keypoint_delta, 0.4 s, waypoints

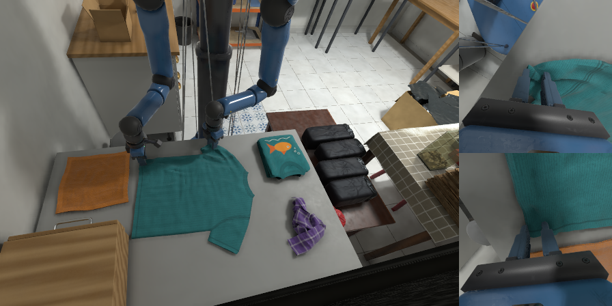R -299 876 570, 0 100 0, 16 0 -99, 24. L 4 873 683, 0 100 0, 66 0 -75, 24. Base. Camera 900, 8 81 59, 99 -10 0

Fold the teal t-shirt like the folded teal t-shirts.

R500510501500501499500501499 L502512502500500499499500499 B500500500
